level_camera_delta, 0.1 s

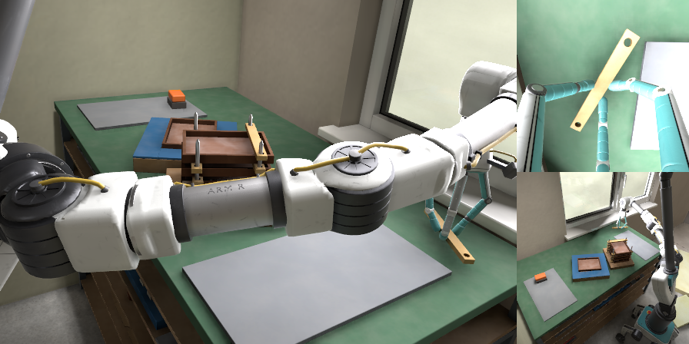R 409 456 728, 1 100 0, -100 1 -5, 22, tips 0 -20 199, 14 8 198, -14 8 198. Base. Camera 1290, 4 44 90, 100 -8 0

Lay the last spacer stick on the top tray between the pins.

R455467511500500500485t500508498i500494499m500494499 B500500500
